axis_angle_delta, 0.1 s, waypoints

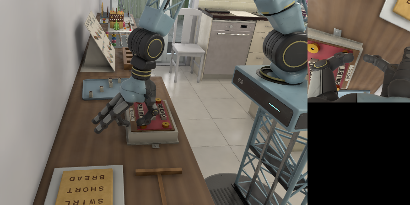R 610 31 71, 12 2 -99, 98 18 12, 24, tips 0 -26 158, 30 124 157, 0 22 160, -30 119 162. Base. Camera 729 714 545, -23 -84 -48, -97 23 7

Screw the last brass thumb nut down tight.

position: -0.4 -1.1 -0.6; rotation: 0.42 -0.71 -0.56 0.7; gripper: 2.8; thumb: 0.0 -0.4 0.3; index: 0.0 0.0 0.0; middle: 0.0 -0.2 -0.1; ring: 0.0 0.6 -0.6
base: 0.0 0.0 0.0
